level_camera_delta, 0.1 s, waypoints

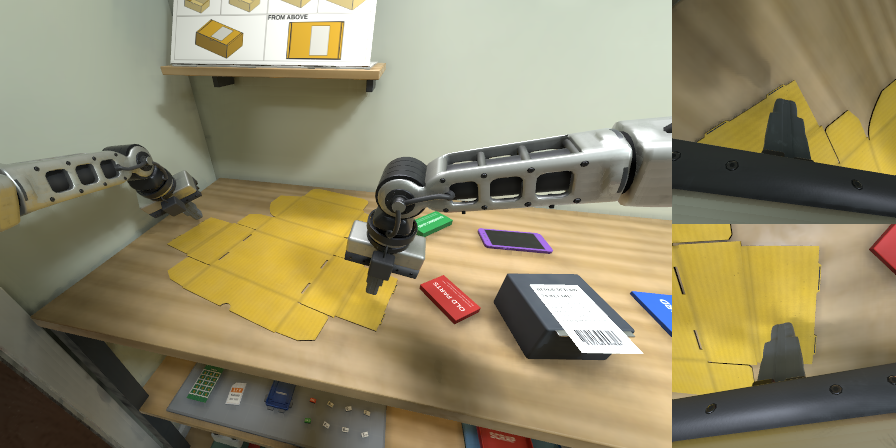R 65 357 331, -9 99 14, 96 13 -26, 0. L -350 354 570, 12 84 52, 88 -33 34, 0. Base. Head 0 34. Camera 1197, 0 56 83, 100 0 0

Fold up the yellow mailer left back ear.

R499514500500500500500 L500514500 B500500500 E503501
